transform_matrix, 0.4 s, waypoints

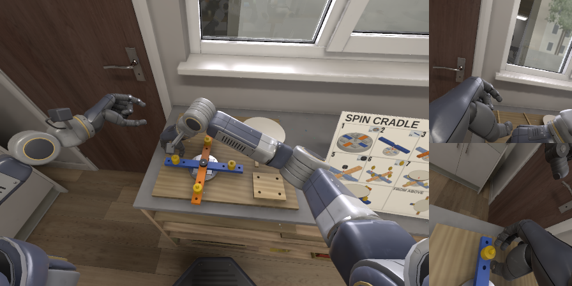R 484 144 112, 1 -2 -100, 46 89 -1, 27, tips 15 25 125, 24 67 126, 6 68 126, -10 40 66, -22 39 59. L 501 219 279, 36 -77 -53, -92 -19 -36, 27, tips 15 -18 124, 15 -76 126, 6 -44 74, -10 -40 66, -22 -40 59. Base. Head 0 50. Camera 111 3 604, 65 0 -76, 0 -100 0
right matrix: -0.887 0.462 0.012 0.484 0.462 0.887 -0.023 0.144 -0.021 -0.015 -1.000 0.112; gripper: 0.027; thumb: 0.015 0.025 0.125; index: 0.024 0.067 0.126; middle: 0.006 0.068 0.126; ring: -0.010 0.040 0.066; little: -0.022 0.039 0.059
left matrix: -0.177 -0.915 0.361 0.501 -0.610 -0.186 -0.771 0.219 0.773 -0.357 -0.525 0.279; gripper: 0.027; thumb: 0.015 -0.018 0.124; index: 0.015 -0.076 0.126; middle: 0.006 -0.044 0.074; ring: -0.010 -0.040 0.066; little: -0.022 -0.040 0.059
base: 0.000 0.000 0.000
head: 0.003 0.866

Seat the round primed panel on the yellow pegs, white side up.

right matrix: -0.962 0.258 0.091 0.489 0.245 0.960 -0.135 0.100 -0.122 -0.107 -0.987 0.126; gripper: 0.010; thumb: 0.016 0.033 0.123; index: 0.023 0.062 0.124; middle: 0.006 0.063 0.124; ring: -0.010 0.040 0.065
left matrix: -0.178 -0.915 0.362 0.502 -0.611 -0.186 -0.770 0.219 0.772 -0.357 -0.526 0.279; index: 0.015 -0.077 0.125; little: -0.021 -0.040 0.059
